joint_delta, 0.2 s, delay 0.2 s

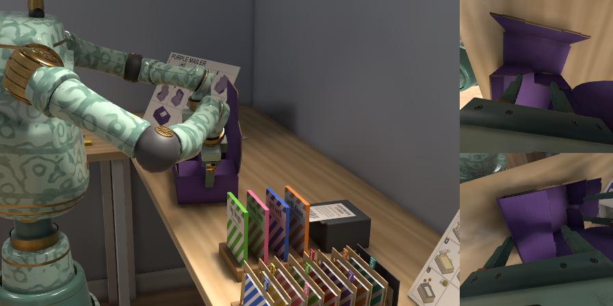R joints 66 37 -74 103 101 -73 84, 460 -55 97, 5 54 -84, 7 83 55, 97. L joints 72 34 -76 96 105 -110 -3, 485 155 81, 3 -2 -100, 99 -13 3, 55. Torso joints 363. Base. Camera 161 -1582 647, 22 92 -31, 97 -23 1

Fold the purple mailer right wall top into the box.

R549454431516409383670455 L490495498482493507488502 T498
